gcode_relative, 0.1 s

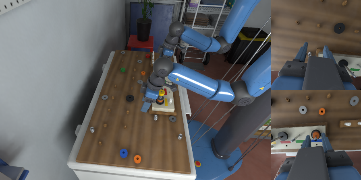R 457 -115 118, 24 3 -97, 12 -99 0, 39. L 531 188 98, 24 -1 -97, -5 -100 0, 55. Base. Camera 541 684 654, 5 -72 -69, -100 -10 2

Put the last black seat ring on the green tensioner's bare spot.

T1 G91 G1 X6.8 Y-9.2 Z12.7 A0.0 B0.0 C-0.3 S38.8
T2 G91 G1 X10.2 Y-11.3 Z-2.5 A0.0 B0.0 C-0.4 S58.0
